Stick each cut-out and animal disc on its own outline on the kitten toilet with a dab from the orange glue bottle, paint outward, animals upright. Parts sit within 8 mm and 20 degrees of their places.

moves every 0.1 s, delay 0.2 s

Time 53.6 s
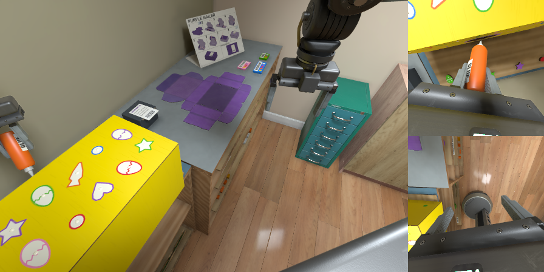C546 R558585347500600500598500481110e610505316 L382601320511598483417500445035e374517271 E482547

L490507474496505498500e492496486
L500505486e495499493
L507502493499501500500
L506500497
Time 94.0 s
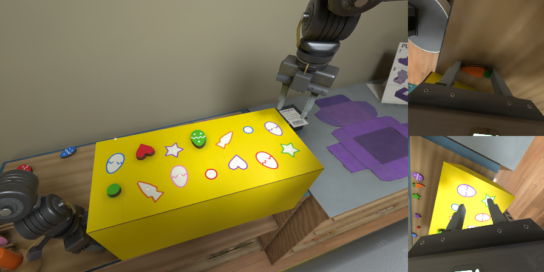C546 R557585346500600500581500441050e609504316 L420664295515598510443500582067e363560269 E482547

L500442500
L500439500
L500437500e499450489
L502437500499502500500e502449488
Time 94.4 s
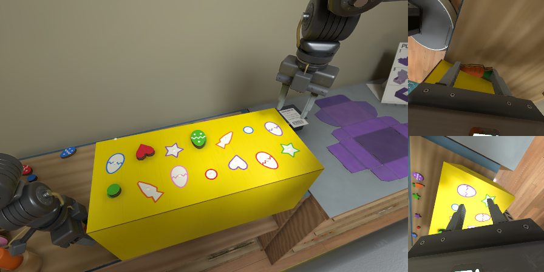C546 R557586346500600500581500441050e609504316 L420646295514598510443500582067e361545266 E482547

L506437501499509500500e506451489
L512438501500519500500e509454490
L521438502500532500500
L529441503500543500500
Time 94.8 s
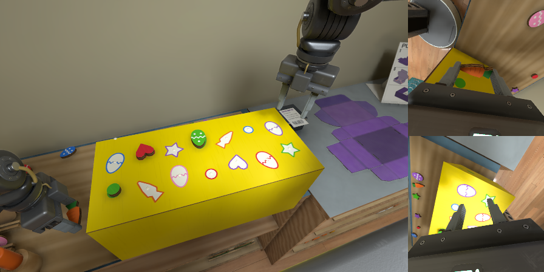C546 R557585346500600500581500441050e609504316 L421620296515598509450500587067e362525261 E482547

L533449504499550500500
L534463504499552500500e533469517
L534478504500553500500e536477523
L532492504500552500500e537485527
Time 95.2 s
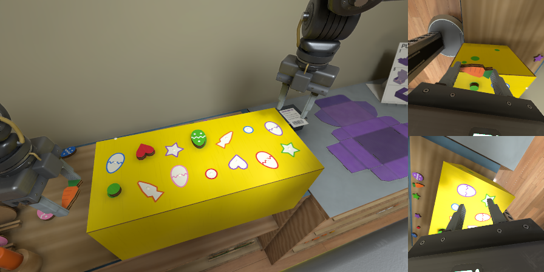C546 R557585346501600500581500441050e609504316 L433597297517598498509500600067e373510265 E482547

L532499504500552499500e539490529
L531501505500552499500
L531500505500552500500
L531500505501552500500
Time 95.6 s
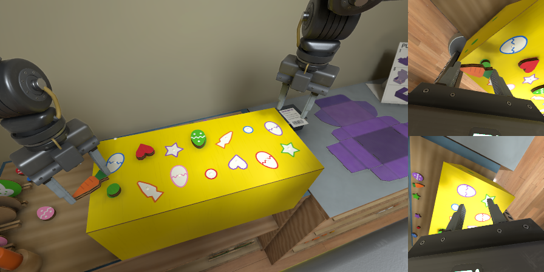C546 R557585346501600500581500441050e609504316 L446594298512598487573500568067e389504276 E482547

L532500505501553500500e552487517
L531500505500552500500e552487513
L529500505500550500500e551487509
R500499500 L526501505500545499500
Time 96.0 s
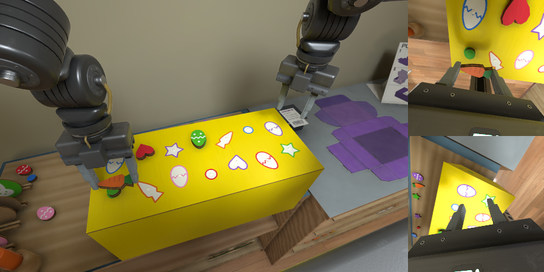C546 R557585346501600500581499441050e609504316 L459594300500598483600500501067e410499284 E482547

L518504504500533499500
L510506503500519500500
L504505501500508500500
hold
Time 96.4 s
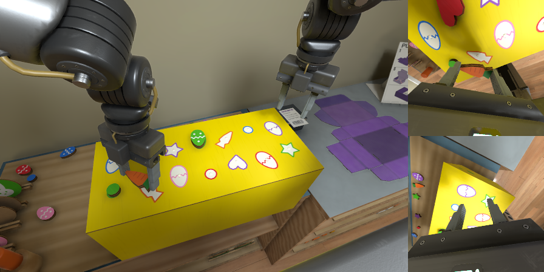C546 R557585346500600500581500441050e609504316 L468595302491598485585500448067e423497286 E482547

hold
hold
hold
L500504501
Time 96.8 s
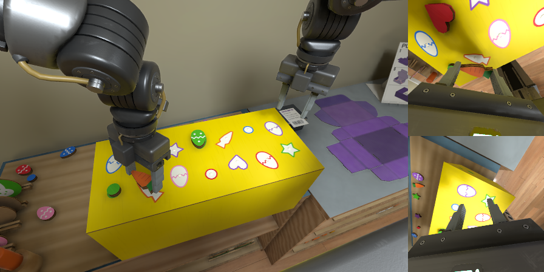C546 R557585346500600500581500441050e609504316 L469596302490598485583500445067e425498286 E482547

L500509502
L500518501
L499523501
L499521500
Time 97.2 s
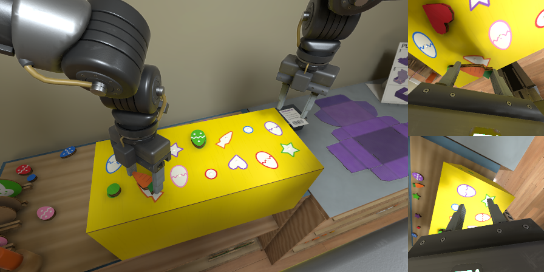C546 R557585346500600500581500441050e609504316 L469599303490598485583500445067e425500288 E482547

L500514500
hold
L500502499501500500510
L500500500
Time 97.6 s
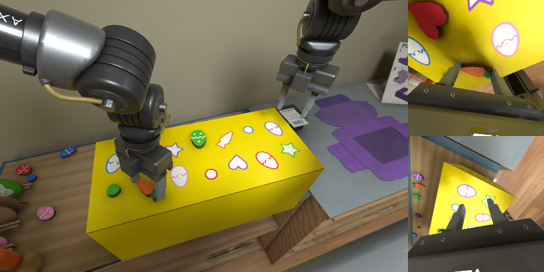C546 R557585346500600500581500441050e609504315 L469606303490598485583500445067e425505291 E482547

hold
hold
hold
hold
L499493499500499500500
